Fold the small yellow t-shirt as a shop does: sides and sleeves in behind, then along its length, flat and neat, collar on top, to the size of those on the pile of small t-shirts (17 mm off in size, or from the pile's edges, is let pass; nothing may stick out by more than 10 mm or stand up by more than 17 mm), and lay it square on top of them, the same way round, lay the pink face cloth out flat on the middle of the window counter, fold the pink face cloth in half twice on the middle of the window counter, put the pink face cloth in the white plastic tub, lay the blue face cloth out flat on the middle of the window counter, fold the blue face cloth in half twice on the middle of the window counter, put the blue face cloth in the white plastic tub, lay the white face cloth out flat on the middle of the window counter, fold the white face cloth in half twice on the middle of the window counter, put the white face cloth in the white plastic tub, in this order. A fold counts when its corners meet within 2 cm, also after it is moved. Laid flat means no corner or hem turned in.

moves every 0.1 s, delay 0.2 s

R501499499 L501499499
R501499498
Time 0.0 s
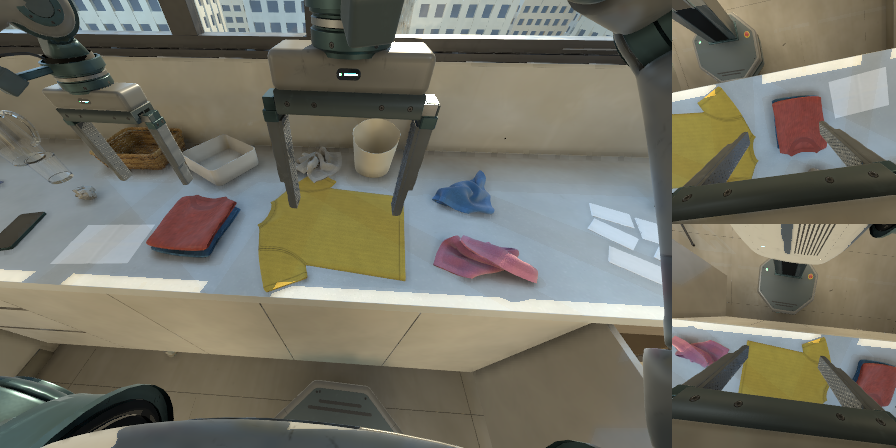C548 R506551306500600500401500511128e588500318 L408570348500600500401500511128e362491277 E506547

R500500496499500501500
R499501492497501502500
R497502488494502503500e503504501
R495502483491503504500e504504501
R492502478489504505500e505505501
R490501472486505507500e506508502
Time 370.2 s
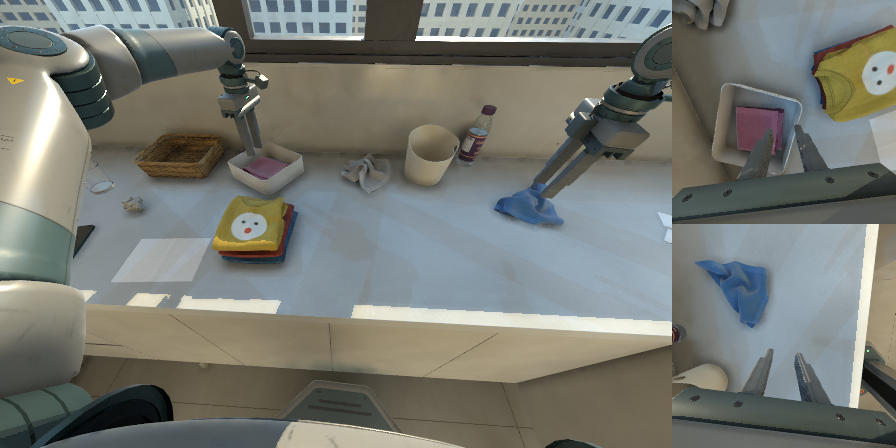C548 R626582354500600508475508404040e658540273 L438592415499600500474500403039e406521336 E506548

R498502518505508500500 L504481480500524499500
R498503519505509500500 L503482479500524500500
R498503520505509500500 L503483477499525500500e491490492
R499503521505509500500 L503484476499525500497
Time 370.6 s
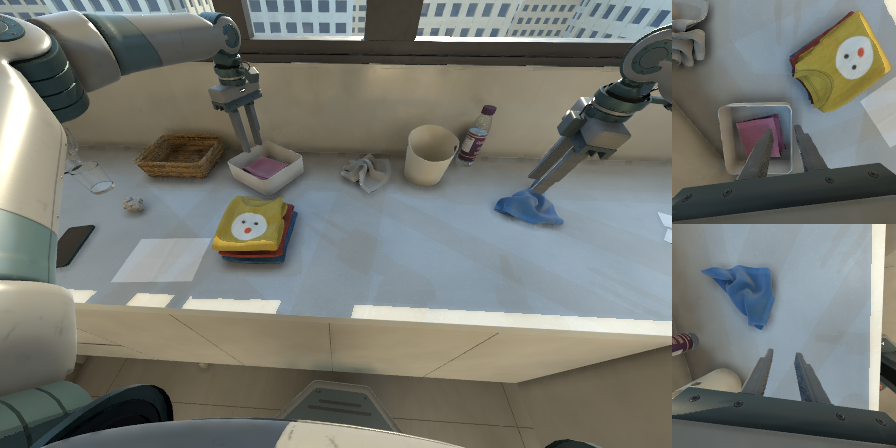C548 R625584360501599513466512407040e657541275 L440585409500600501448500414039e401518333 E506548

R499503523504508500500 L503485475499524500500
R499504524504508500500 L503487474500523500500
R499504525504508500500 L502488474500522500500
R499504525504507500500 L502490474500521500500
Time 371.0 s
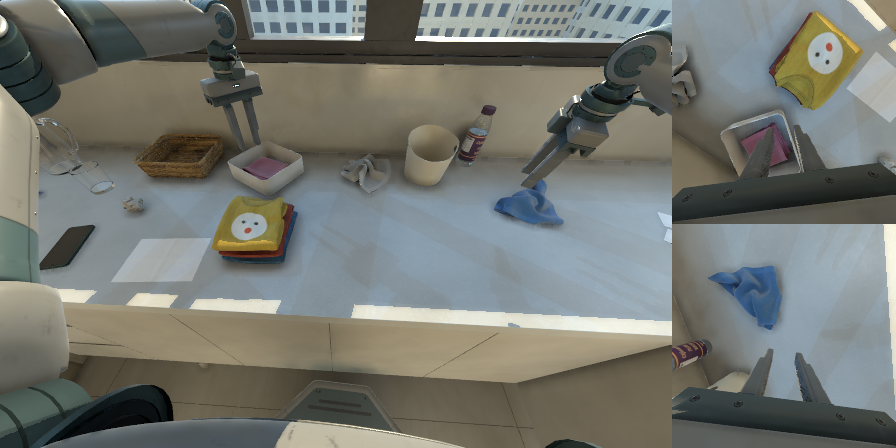C548 R625585367502598518456517412040e656542279 L441580402499600500426500433036e396514329 E506548

R499504525504507500500e490499515 L502492475499520500500
R499504524504507500500 L502493476499519500500e490497492
R499503523504506500500 L501495477499518499500
R500503521503506501500 L501496478500516499500
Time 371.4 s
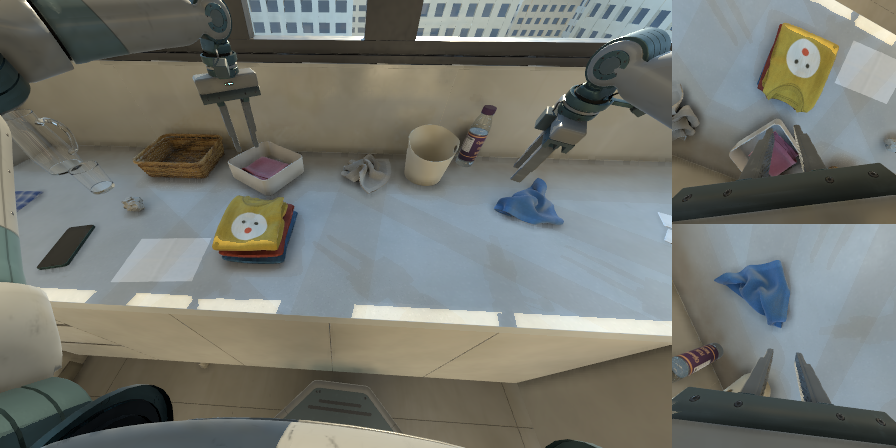C548 R625587376504598521449520416040e653542284 L442577393499600500412500453036e391512325 E506548

R500503518503505501500 L501497480500514500500
R500502516503504500500 L501498483500512500500
R500501510 L501498488
R499500505
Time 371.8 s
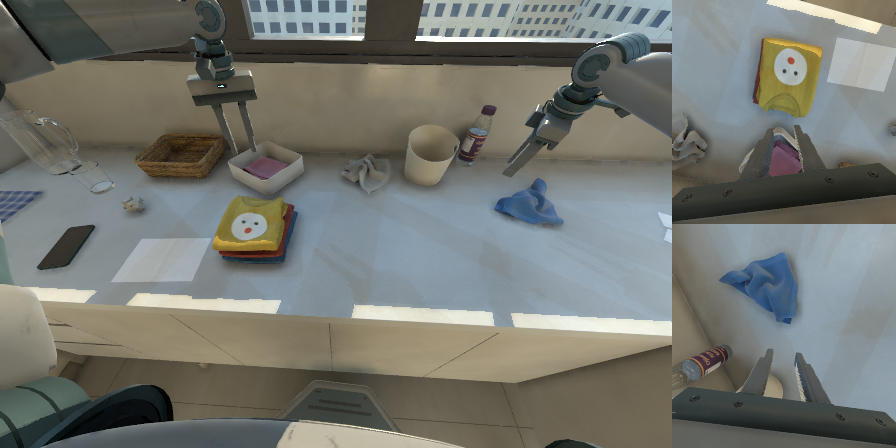C548 R625589383504597524443522421040e650542288 L443576386500600500404500470036e386512322 E506548

hold
hold
hold
B500499500
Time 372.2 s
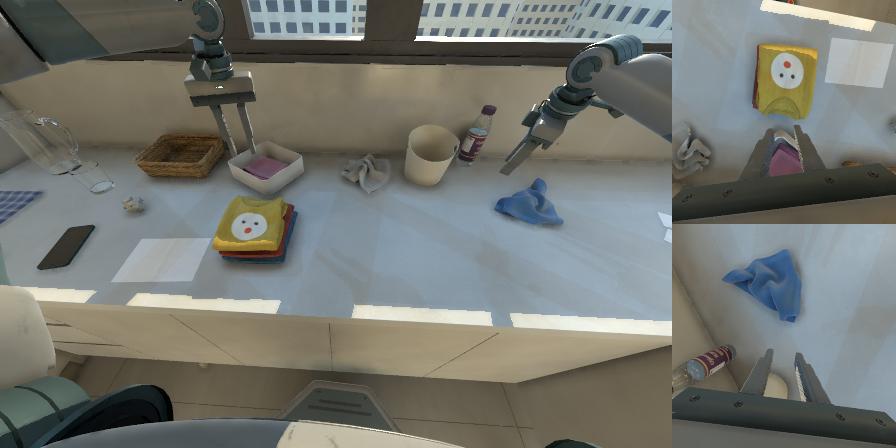C548 R625589386505597525442524422040e649542290 L443576384500600500403500475036e385512321 E506548

L499500499500501500500 B499492500
B498480500
B498465500
B497453500
B496444500
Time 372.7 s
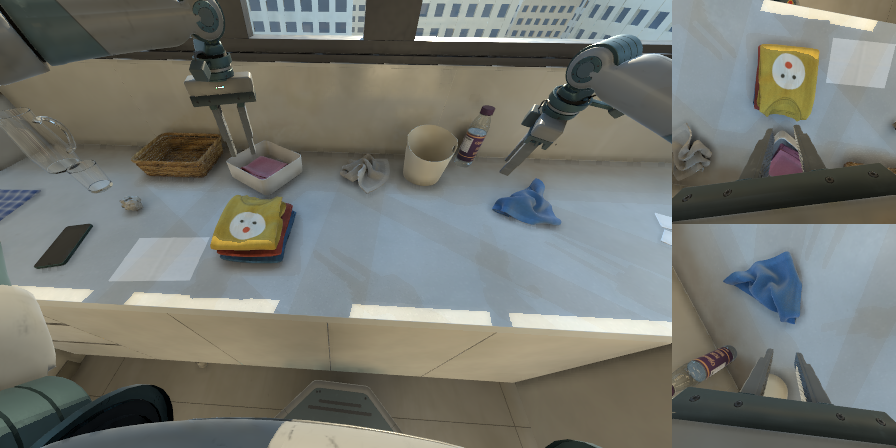C548 R626588385506597525442524422040e651542289 L443577384500600500403500476036e387512321 E506548

B495439499
B495439499
B496443500
B496451500
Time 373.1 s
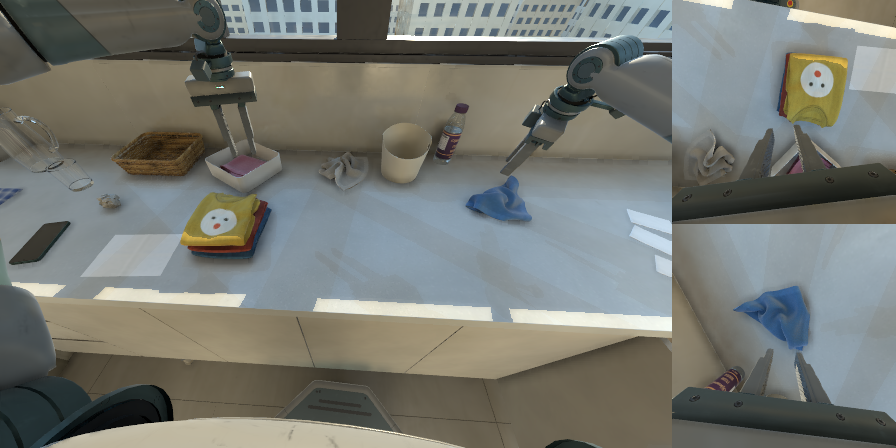C548 R626589385505597525442524422040e649543289 L443576384500600500403500476036e385512321 E506548

B497462500
B498476500
R496497499 L496500499 B500490500
hold
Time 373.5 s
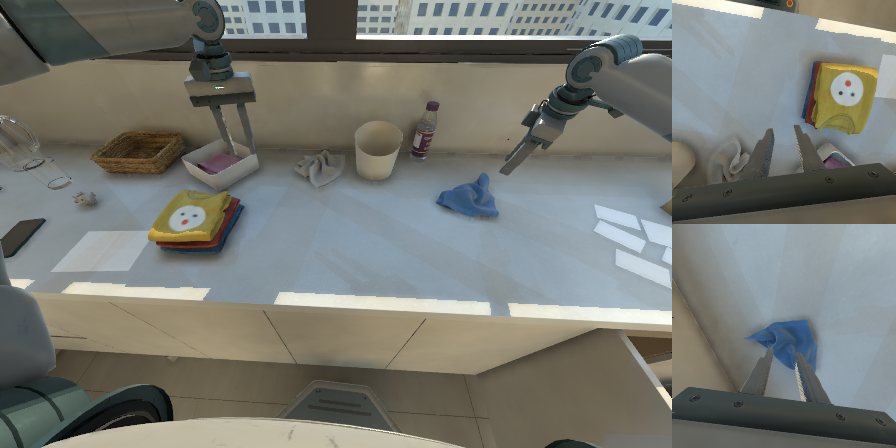C548 R625589386505597526442524422040e647542290 L442576385499600500403499476036e383512321 E506548

hold
hold
hold
hold
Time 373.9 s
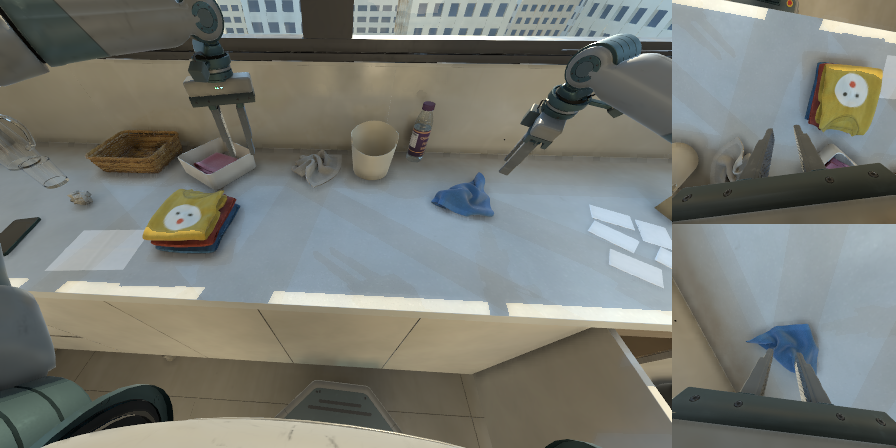C548 R625589386505597526443524422040e649542290 L442577385500600500403500476036e385512321 E506548

hold
hold
hold
hold
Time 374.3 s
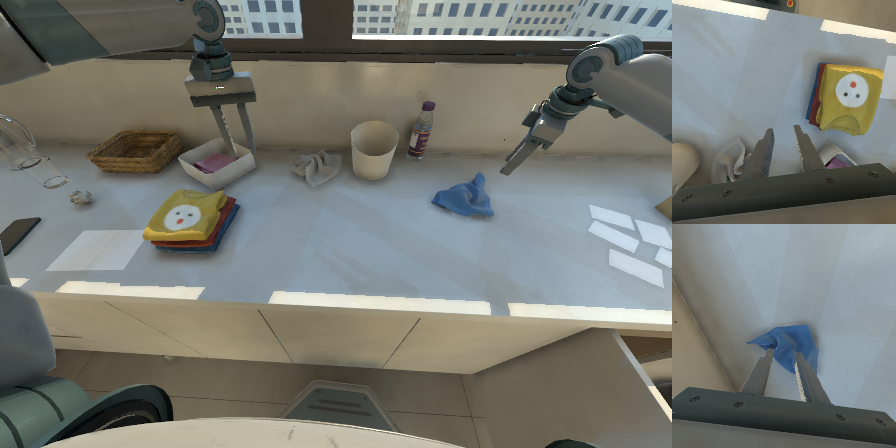C548 R625589386505597526442524422040e649543290 L443576384500600500403500476036e385512321 E506548

hold
hold
R503504508501503502500
R507509517503507504500
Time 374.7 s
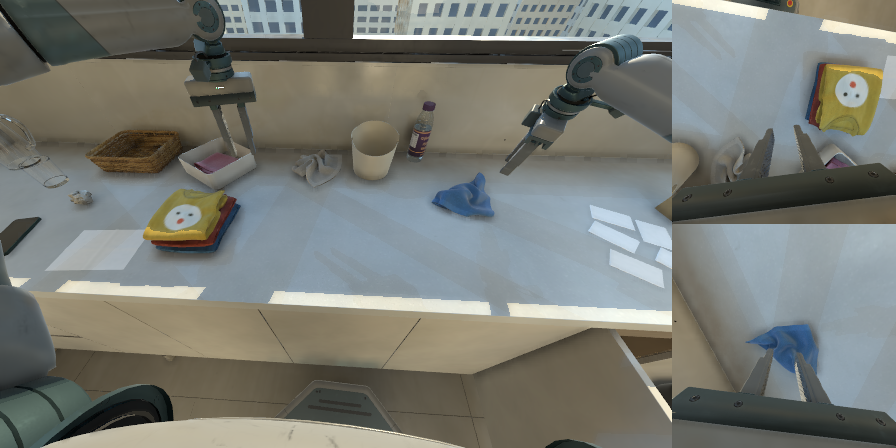C548 R626589386505597526442524422040e649542289 L443576384500600500403500476036e385512321 E506548

R512515529505511506500
R515518535506514507500
R517521541506515508500
R517522543507516509500
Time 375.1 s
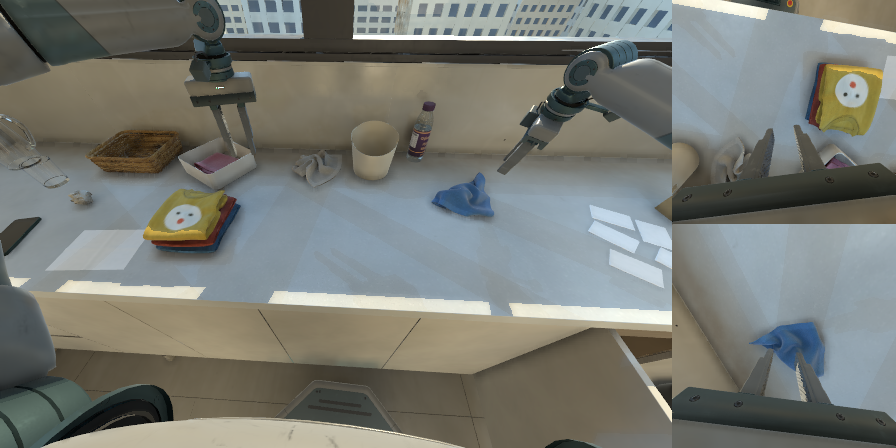C548 R627592391503596528437523426040e648544291 L443576385500600500403500476036e385512321 E506548

R518522543507516509500
R517521541507516509500
R515518536507515507500
R512515530506512506500
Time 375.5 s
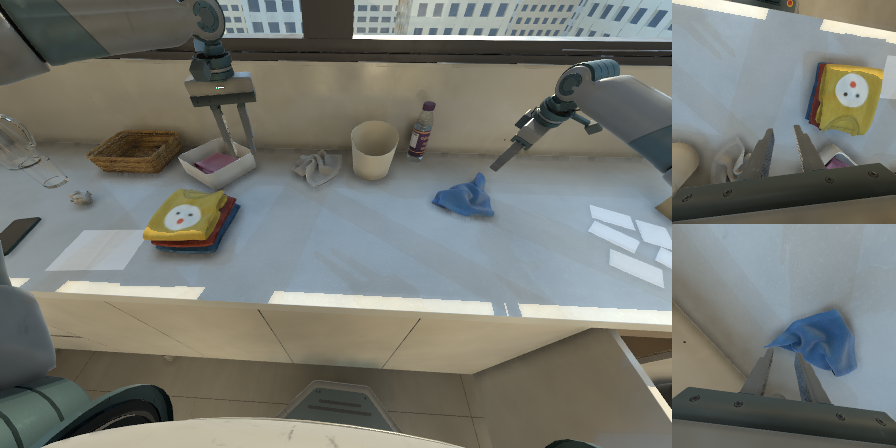C548 R633599405499594534422520440040e643549298 L443576384500600500403500476036e385512321 E506548

R508509519504508504500
hold
hold
hold
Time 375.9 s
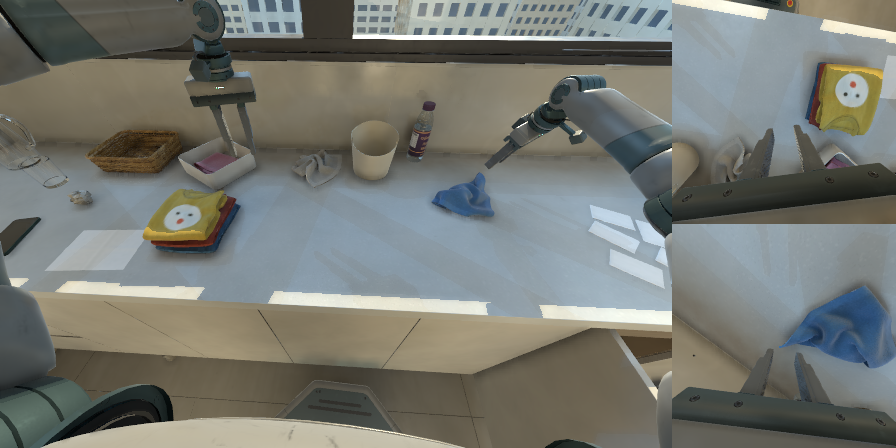C548 R638605416497592540413517454040e637553304 L443576384500600500403500476036e385512321 E506548

hold
hold
R498499499501503500500e498498503
R498499500501507502500e498499501
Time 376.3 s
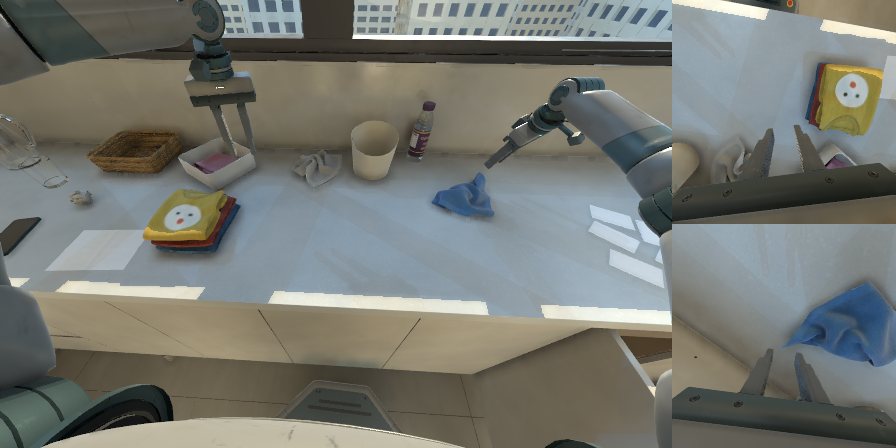C548 R639605417497591540412517455040e636553304 L443576384500600500403500476036e385512321 E506548

R497501500501511503500
R497503499500514504497
R497505500500516504500
R497508501501517505500
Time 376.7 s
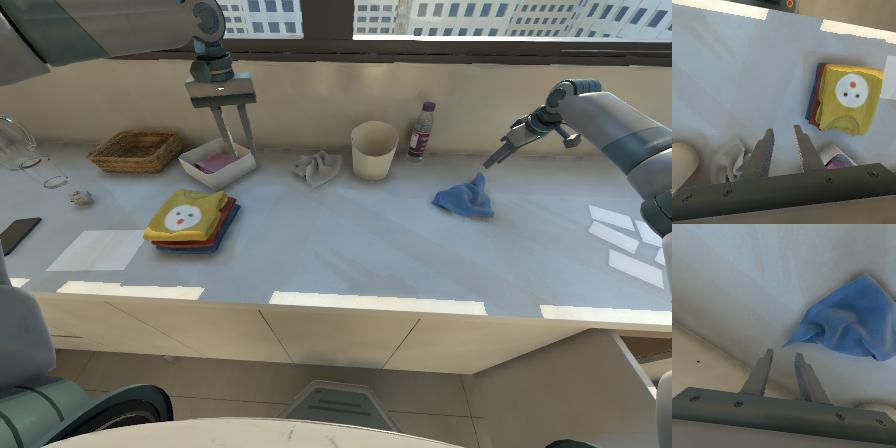C548 R638606417498591541409515463037e637553304 L443577384500600500403500476036e385512321 E506548

R497511502501518505500
R498514502501519506497
R499516503501519506500
R499520504501519506500
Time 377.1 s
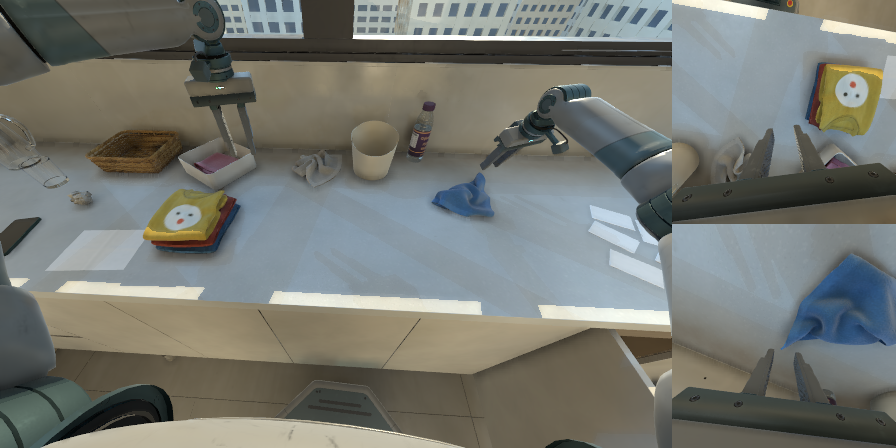C548 R637609418502591542402510482033e637555304 L443576384500600500403500476036e385512321 E506548

R500527509501517506500
R500533513501515506500
R501535515500510504500
R500531513
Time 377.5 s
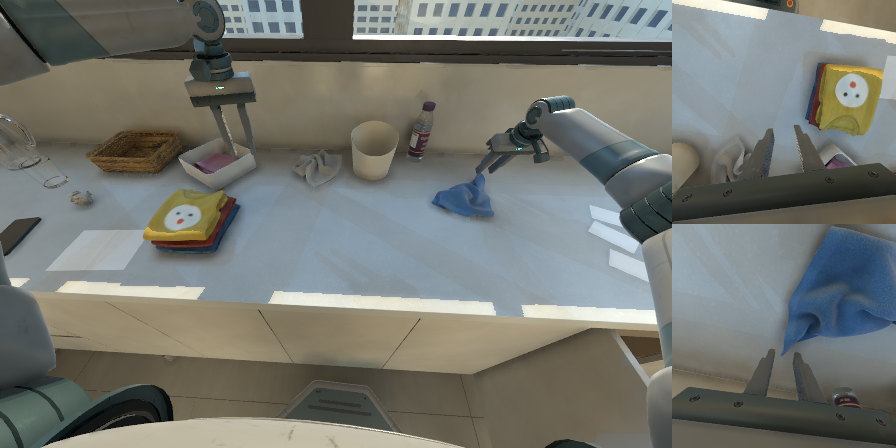C548 R637617420504591542400503503034e635558305 L443576384500600500403500476036e385512321 E506548

R500519508
hold
hold
hold
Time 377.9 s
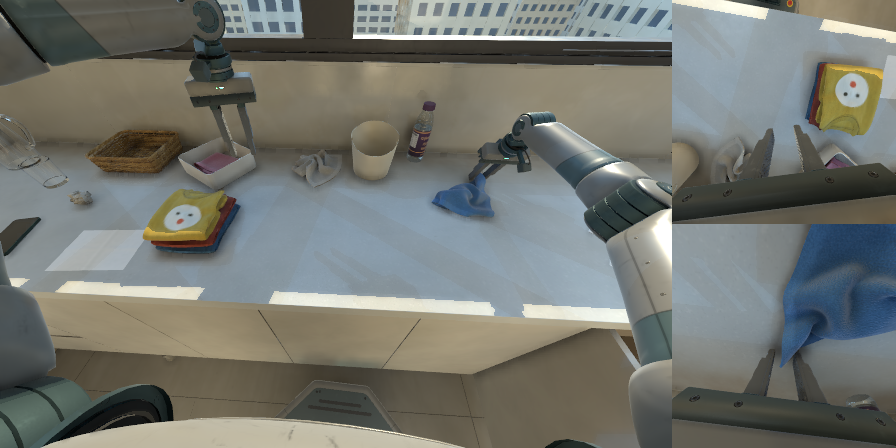C548 R638627424504591541400500510034e628563310 L443577384500600500403500476036e385512321 E506548

hold
R500499499
hold
hold
R499498498501500500496
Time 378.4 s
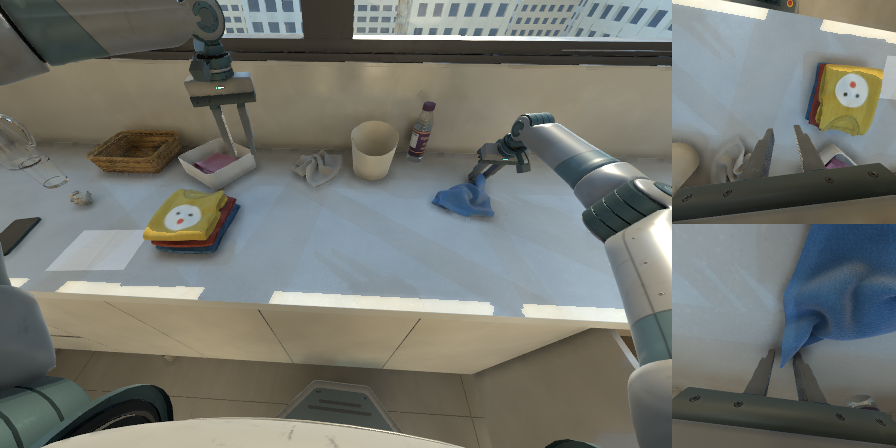C548 R638627425504591542400500510034e627563311 L443576384500600500403500476036e385512321 E506548

hold
hold
R499499499500500500496
hold
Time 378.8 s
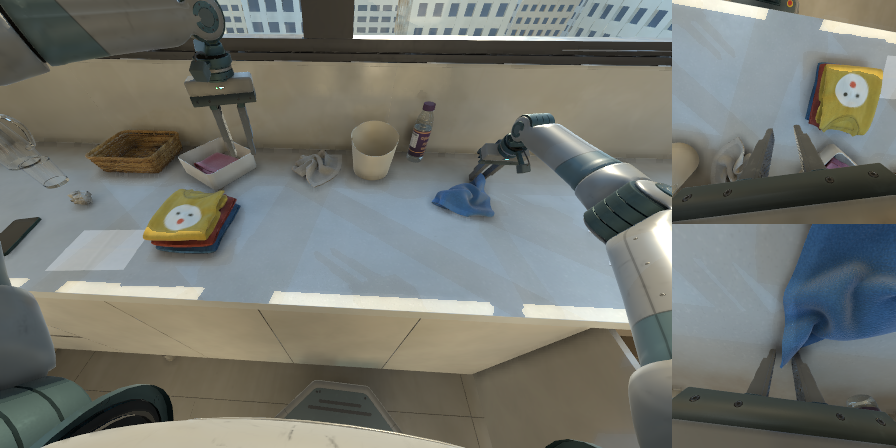C548 R638627425504591542400500510030e628564311 L443576384500600500403500476036e385512321 E506548

R498499499500500500496
hold
R499498498500500500496
hold
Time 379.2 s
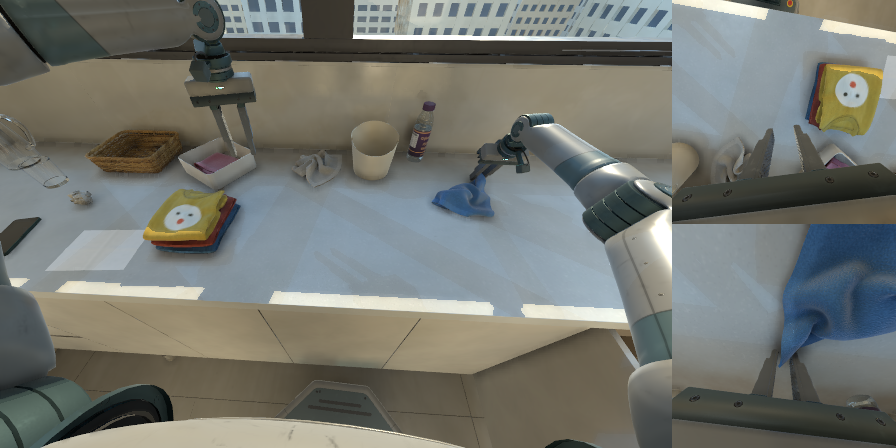C548 R637627425504591542400500510022e627564311 L443576384500600500403500476036e385512321 E506548

R500498498500500500496
hold
R500499499500500500496
Re494498504
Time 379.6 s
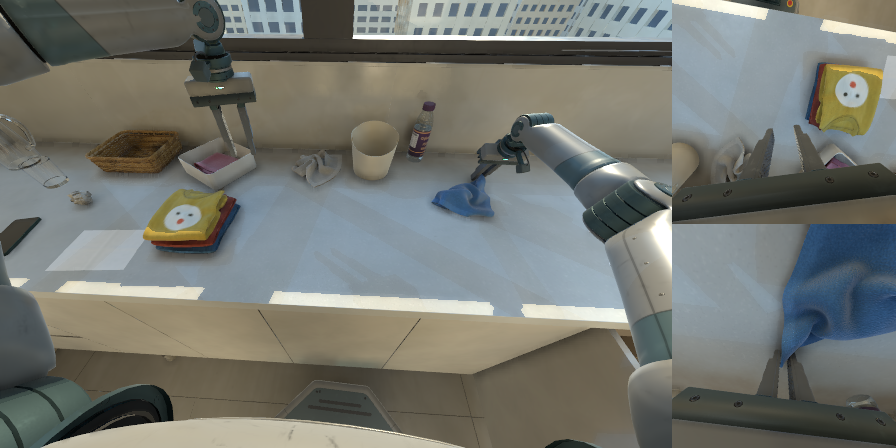C548 R637627425504591542400500510014e627564311 L443576384500600500403500476036e385512321 E506548

R499499499500500500497
R499498498
R499498498500500500497
hold
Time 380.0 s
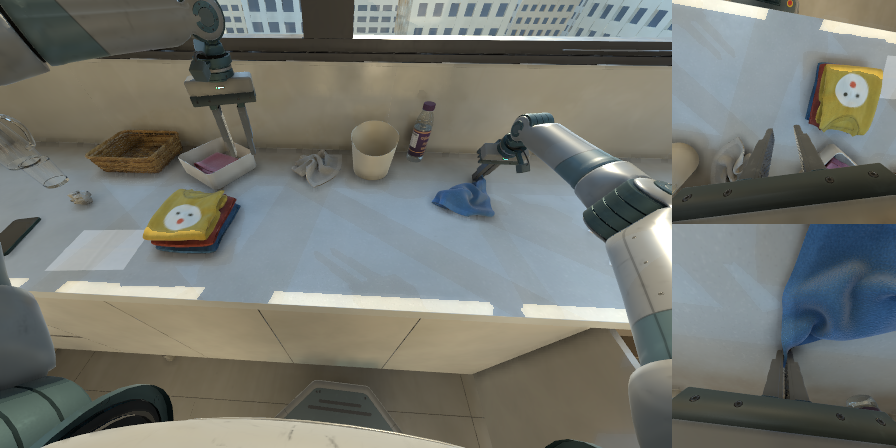C548 R637627425504591542400500510004e627563311 L443576384500600500403500476036e385512321 E506548

hold
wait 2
R500499498500501500505
hold
hold
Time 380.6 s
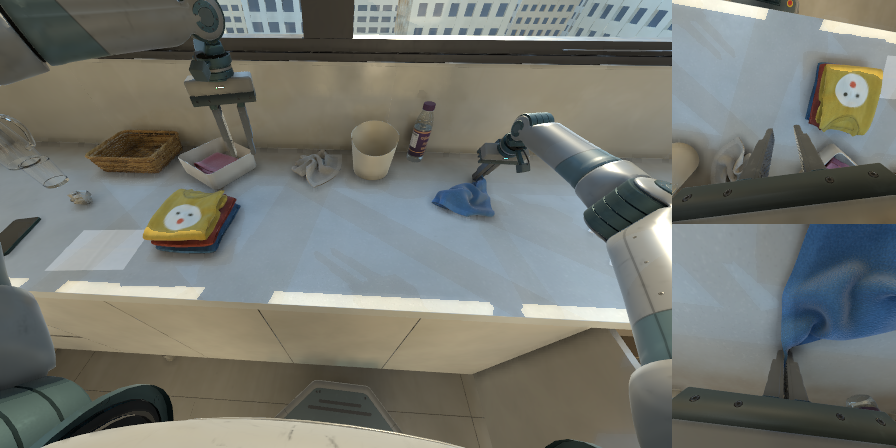C548 R637627425504591542400500510003e627563311 L443576384500600500403500476036e385512321 E506548

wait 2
R498491496501498500490 L501499498501502499500
R497482494502497500500 L502498497503505498500
R497474492503496500500 L503497496504507497500
R495471490503495500500 L504496495505509497500
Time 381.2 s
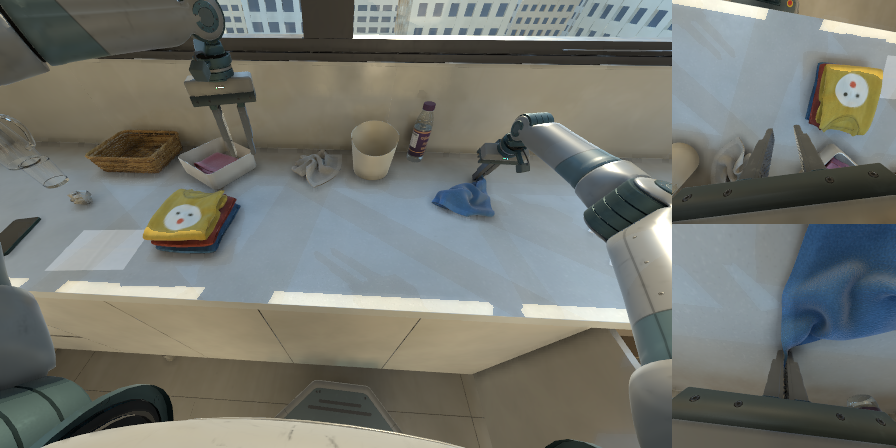C548 R637627424504591542401500510003e628562311 L443576384500600500403500476036e385512321 E506548

R494469489504495500500 L505497496505509497500
R493467489504494500500 L505497496506510496500
R493465489504494500500e515488488 L506497496506511496500
R492462488504493501500e515485487 L506497495507512496500
